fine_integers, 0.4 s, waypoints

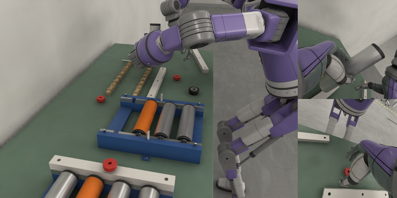R 395 -29 915, 23 -10 -97, -91 34 -25, 58, tips 15 10 124, 24 83 126, 6 83 125, -10 40 66. L 513 34 969, -51 -84 -15, -86 51 8, 42, tips 15 -18 125, 20 -75 125, 4 -75 126, -12 -74 121. Base. Camera 303 1131 1345, 18 -84 -51, -98 -21 1
39539,-2864,91490,-17110,24601,-3240,5802,1483,1029,12416,2390,8343,12561,627,8319,12535,-973,4033,6571,51293,3385,96907,9310,-15062,6897,4167,1499,-1808,12458,2026,-7473,12528,369,-7477,12552,-1195,-7443,12117,0,0,0

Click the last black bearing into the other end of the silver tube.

34573,6309,88725,-15528,26504,-1631,5818,1488,1068,12414,2389,8361,12561,626,8336,12538,-975,4033,6580,51773,6439,97536,9232,-15099,6837,2692,1579,-4200,11939,2012,-6228,12301,424,-6743,12314,-1199,-7089,12061,2,16,0
